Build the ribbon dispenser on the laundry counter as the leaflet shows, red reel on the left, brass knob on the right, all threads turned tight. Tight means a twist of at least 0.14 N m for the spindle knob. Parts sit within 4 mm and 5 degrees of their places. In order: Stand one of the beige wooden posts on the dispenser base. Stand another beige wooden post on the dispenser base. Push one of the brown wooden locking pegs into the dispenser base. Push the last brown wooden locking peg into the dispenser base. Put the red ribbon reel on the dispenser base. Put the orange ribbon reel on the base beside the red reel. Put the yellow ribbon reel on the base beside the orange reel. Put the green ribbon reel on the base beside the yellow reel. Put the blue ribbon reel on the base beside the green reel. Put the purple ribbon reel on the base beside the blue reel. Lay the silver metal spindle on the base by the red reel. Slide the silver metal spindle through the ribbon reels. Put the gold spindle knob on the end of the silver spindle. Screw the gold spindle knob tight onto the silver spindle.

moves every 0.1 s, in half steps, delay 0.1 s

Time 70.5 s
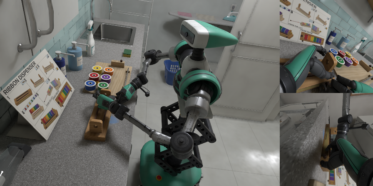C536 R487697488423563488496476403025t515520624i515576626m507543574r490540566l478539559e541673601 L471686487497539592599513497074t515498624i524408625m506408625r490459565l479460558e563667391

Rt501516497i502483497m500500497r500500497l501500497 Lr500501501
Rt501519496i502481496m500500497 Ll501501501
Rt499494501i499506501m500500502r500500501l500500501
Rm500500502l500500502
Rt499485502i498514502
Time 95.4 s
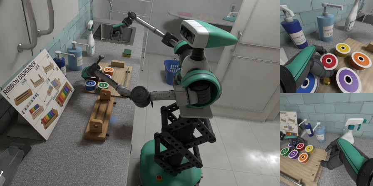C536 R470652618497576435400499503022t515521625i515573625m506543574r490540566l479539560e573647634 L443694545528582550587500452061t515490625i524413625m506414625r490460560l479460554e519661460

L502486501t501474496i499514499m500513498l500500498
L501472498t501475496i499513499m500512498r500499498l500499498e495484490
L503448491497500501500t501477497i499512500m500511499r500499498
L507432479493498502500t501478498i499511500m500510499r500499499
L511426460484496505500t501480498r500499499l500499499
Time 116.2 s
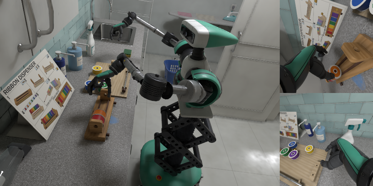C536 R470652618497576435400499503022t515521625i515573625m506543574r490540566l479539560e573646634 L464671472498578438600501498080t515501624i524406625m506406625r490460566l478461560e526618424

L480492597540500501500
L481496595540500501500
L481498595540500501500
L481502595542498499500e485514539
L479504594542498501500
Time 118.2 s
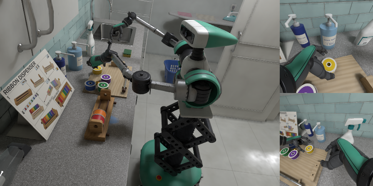C536 R470652618497576435400499503022t515521625i515573625m506543574r490540566l479539560e573647634 L445685569500582557600499501080t515501624i524406625m506406625r490460566l478461560e518645470

hold
hold
hold
L498506499
L499512497
L499522497
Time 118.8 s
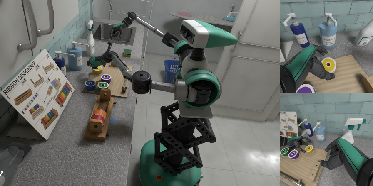C536 R470652618497576435400499503022t515521625i515573625m506543574r490540566l479539560e573647634 L445686569499582557600500501080t515501624i524406625m506406625r490460566l478461560e518646470

L499526497499500502500
L500528500
L500524500
L500518500
L500514500
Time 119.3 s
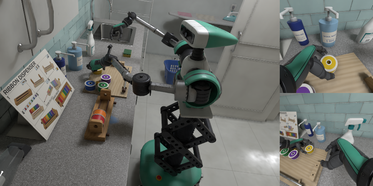C536 R470652618497576435400499503022t515521625i515573625m506543574r490540566l479539560e573647634 L445692569499582557600501501080t515501624i524406625m506406625r490460566l478461560e518649471

hold
hold
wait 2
Lt500497500i500503500m500503500
Lt500491500i500509500m500508500
Lt500497500i500501500m500501500
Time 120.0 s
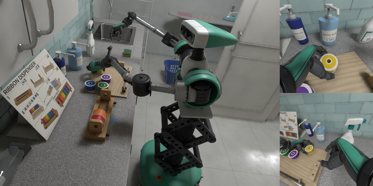C536 R470652618497576435400499503022t515521625i515573625m506543574r490540566l479539560e573647634 L445694569499582557600501501079t515501624i524406625m506406625r490460566l478461560e519650471

Lt500491500i499505500m500504499r500500499l501499499
Lt501481499i499510500m500509499r500500497l501500497
Lt501470497i499517500m500516498l501500497
Lt501472496i499516499r500500497l501500497
Lt502470496i499518499m500514498r500500497l501500497
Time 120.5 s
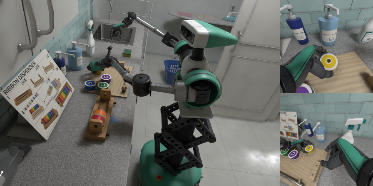C536 R470652618497576435400499503022t515521625i515573625m506543574r490540566l479539560e573647634 L445694569499582557600501501063t515492624i524413625m506414625r490460564l479461557e519650471

Lr500500497
Lt502470495r500500497l500500498
Li499516499r500500497l500500498
hold
Lr499499498l500499498
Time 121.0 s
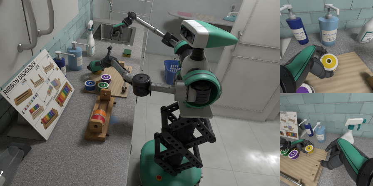C536 R470652618497576435400499503022t515521625i515573625m506543574r490540566l479539560e573647634 L445694569499582557600501501062t515492625i524414626m506415625r491460559l479461554e519650471

L501498498
L501488498t502472496m500512498
L501472498t502473496i498515499r500499499l500499499
L503450492498500499500t502474497i498514499m499511499
L504434480494500500500t502475497r500499499l500499499e492460478
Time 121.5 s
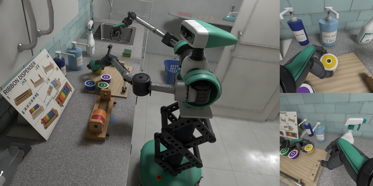C536 R470652618497576435400499503022t515521625i515573625m506543574r490540566l479539560e573647634 L445690569499582557600501501062t515492625i524414626m507415625r490459557l479459552e518649471

L511428460485500501500r500498499l500499499
L516432440475500500500t502476497m500510498
L518442426466500499500t501475497
L520450420462502500500
L523458419460502499500m500511498e502448463
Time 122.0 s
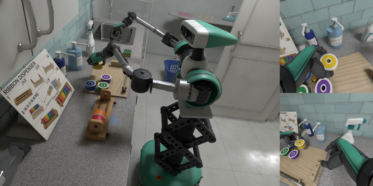C536 R470652618497576435400499503022t515521625i515573625m506543574r490540566l479539560e573647634 L448674555498592540600501501063t516492625i523413625m506415625r490457556l478458551e516638462

L522462415460502499500
L523466413460502499500t501473496
L523474413460502499500
L521476412458502499500
L522478410458502499500e508464469
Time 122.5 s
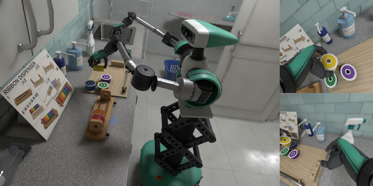C536 R470652618497576435400499503022t515521625i515573625m506543574r490540566l479539560e573646634 L454666532498600507600502499062t516492624i523413625m506415625r490457556l478458551e517627452

L522480410460500499500e511462466
L522484408460500499500
L522484408460502499500
L522490408460502499500t500474497
L522494408460500499500
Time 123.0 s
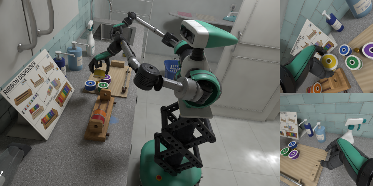C536 R470652618497576435400499503022t515521625i515573625m506543574r490540566l479539560e573647634 L459661507498596473600502498062t516492624i523413625m506415625r490457556l478458551e520619442

L522498408460500499500e516478465
L522504408458500499500
L520508408458500501500
L520516410460502499500t501473496
L519522411460502499500t502470495i499516499m501512498e516494465
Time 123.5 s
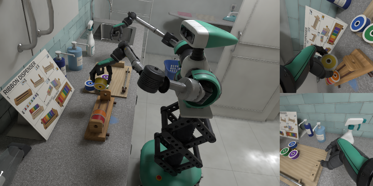C536 R470652618497576435400499503022t515521625i515573625m506543574r490540566l479539560e573647634 L465661482497581441600502496063t515492625i523414625m506415625r490457556l478458551e524615432

L520536416462500500500m501513498
L517548423464500501500t502469495m500513498
L512562439471500499500t502471496
L506566456479500499500t502472496i499515499m500512498
L503560472t502474496m500511498e496522494
